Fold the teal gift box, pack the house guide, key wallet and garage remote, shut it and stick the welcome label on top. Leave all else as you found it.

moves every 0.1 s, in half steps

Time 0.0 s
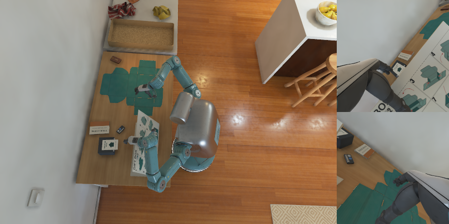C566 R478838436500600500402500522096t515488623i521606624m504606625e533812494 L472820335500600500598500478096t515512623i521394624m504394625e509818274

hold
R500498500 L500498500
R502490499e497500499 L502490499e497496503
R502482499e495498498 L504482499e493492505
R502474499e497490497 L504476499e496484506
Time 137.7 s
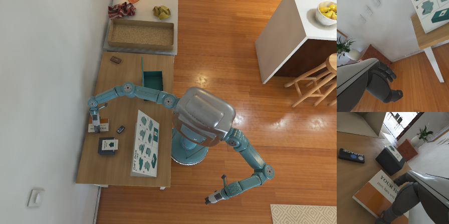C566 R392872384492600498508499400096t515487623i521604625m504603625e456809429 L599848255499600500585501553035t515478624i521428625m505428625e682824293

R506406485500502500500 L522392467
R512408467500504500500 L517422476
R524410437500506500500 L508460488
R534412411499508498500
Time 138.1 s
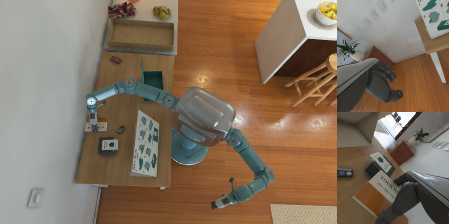C566 R395852376491600499506499400096t515487623i521604625m504603625e457804433 L602830249499600500585501553035t515478624i521428625m505428625e679819288

R541412398499508498500i500487504 L502500499
R543414394500508500500e488488469
R543414394500508500500e486488454
R541412395497510500500
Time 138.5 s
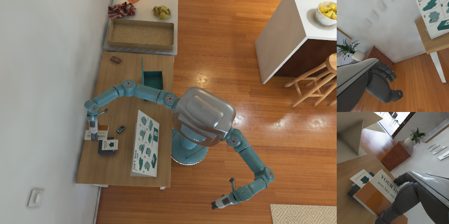C566 R403833354491600500499499400096t515488623i521605624m504604625e454801426 L602830249500600500585500553035t515478624i521428625m505428625e679819288

R549414401499510498500
R555412412500508500500
R573408434498508501500
R589404454498508501500
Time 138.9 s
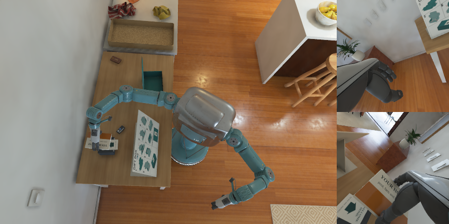C566 R416815336491600500493499400096t515488623i521605624m504604625e452798414 L602830249500600500585500553035t515478624i521428625m505428625e679819288

R597402468499508498500
R600404471499508498500e500462472
R600404471500508500500
R598402472502508499500 L500500500
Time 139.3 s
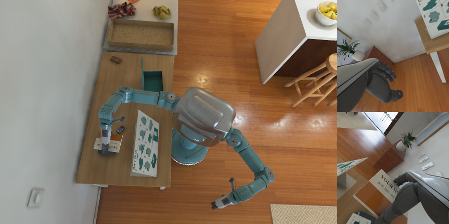C566 R437794329491600500486499401096t515488623i521605624m504604625e452790408 L602830249500600500585500553035t515478624i521428625m505428625e679820288

R600402471500506497500
R596406472499506498500
R579422477500506500500
R557444482500504500500
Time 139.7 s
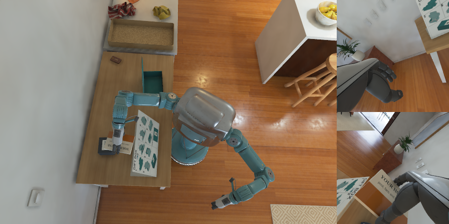C566 R457774323491600500481499402096t515488623i521605624m504604625e456779395 L602830249500600500585500553035t515478624i521428625m505428625e679820288

R529470492500502500500
R509490498
hold
hold
hold
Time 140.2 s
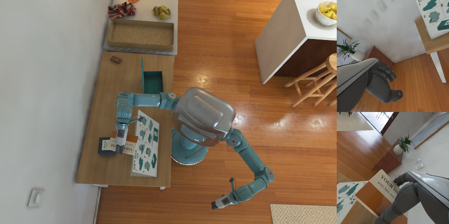C566 R461771322491600500481499402096t515488623i521605624m504604625e457776392 L602830249500600500585500553035t515478624i521428625m505428625e679820288

hold
R498500501
R497500503 L498500501
hold
R500498500
hold
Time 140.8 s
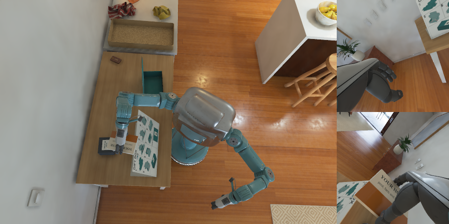C566 R460771323492600500481499402096t515488623i521605624m504604625e457776392 L602830249500600500585500553035t515478624i521428625m505428625e679820288

hold
B499499498
B496496491
Rt500528504i499487503m500488501 B491493482
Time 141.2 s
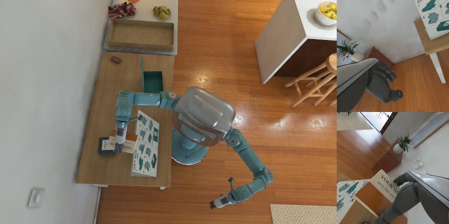C566 R459771326491600501479499402096t515488623i521605624m504604625e457776395 L599830250499600500586500551035t515478624i521428625m505428625e677820288

B487489473
B483486465
B479483456
B475480448
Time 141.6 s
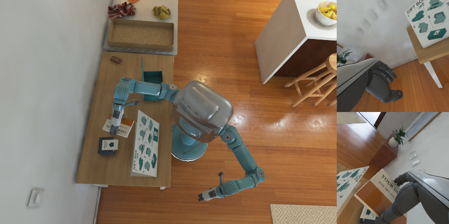C566 R450771353492600502467499406096t515489623i521606624m504604625e456776418 L581830261500600500591500541035t515478624i521428625m505428625e664820288

B471477442
B469475436
L502498501 B466474431
B464473427
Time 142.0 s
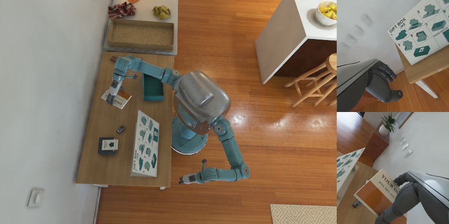C566 R443771401492600503449499414096t515489623i521606624m504604625e462776461 L552830284500600500598500521035t515478624i521428625m505428625e640820293

B462472424
B462471422
B461471421
B461471421
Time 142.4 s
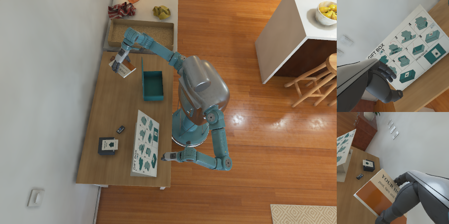C566 R448771458493600505430499429096t515489623i521606624m504604625e481776512 L526830318500600500600500497035t515478624i521428625m505428625e614820306

B462471422
B463472425
B465473429
Rt499527504i501487504m500487501 B467474433
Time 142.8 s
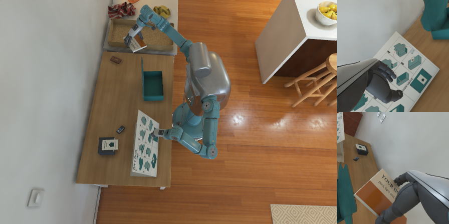C566 R465771509494600506415499447096t515489623i521606624m504604625e510776555 L509830356500600500597500475035t515478624i521428625m505428625e591820324

B470476438
B473479444
B477482451
B481484459
